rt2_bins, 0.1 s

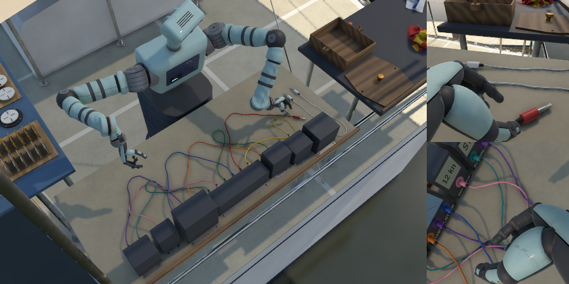R 443 -419 220, 56 66 -50, 18 -68 -71, 18, tips 13 18 105, 13 61 105, 5 36 62. L 538 330 47, 61 34 -71, 51 -86 3, 18, tips 13 -18 104, 13 -61 105, 6 -37 62. Base. Camera 1297 -640 1628, -45 30 -84, 60 80 -3

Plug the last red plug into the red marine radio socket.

0 128 128 128 128 128 128 198 128 128 128 128 128 128 128 128 128 128 128 127 128 128 128 197 128 128 128 128 128 128 128 128 128 128 128 128
